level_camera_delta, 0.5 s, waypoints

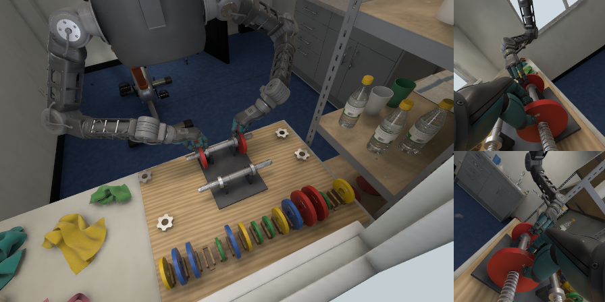R -153 659 563, 31 95 -5, 89 -27 38, 11, tips 15 32 124, 24 57 126, 4 58 126, -11 43 55. L 10 655 634, -23 97 -9, 89 24 39, 10, tips 15 -34 124, 24 -59 126, 5 -60 126, -11 -43 56. Base. Camera 788, -5 77 64, 100 7 0

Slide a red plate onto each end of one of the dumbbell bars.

R513500507500500500520t500490500i499511500m500510499r501497506 L484499495500500500520t500511500i500490499m500491499r500501505 B500500500
